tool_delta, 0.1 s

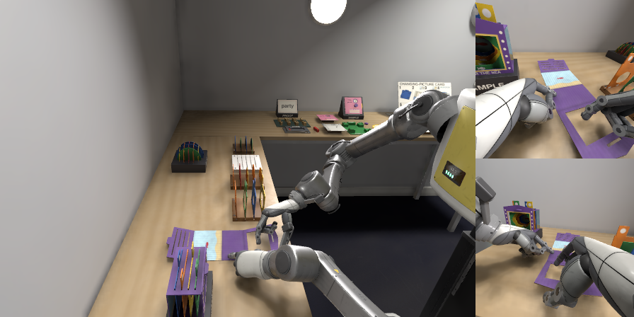R 117 610 622, -19 82 -54, -98 -18 7, 38, tips 12 13 134, 16 88 136, 7 47 81, -11 43 72. L 55 635 572, 11 76 64, 99 -11 -5, 0, tips 27 -85 103, 31 -114 134, 6 -43 70, -10 -40 64. Base. Camera 1496, 1 46 89, 100 -2 0

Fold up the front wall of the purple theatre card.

R501515502500500500499t500500500i500500500m500500500r500500500 L497500505500500500500t500499500i500496497m500500499r500500500 B500500500
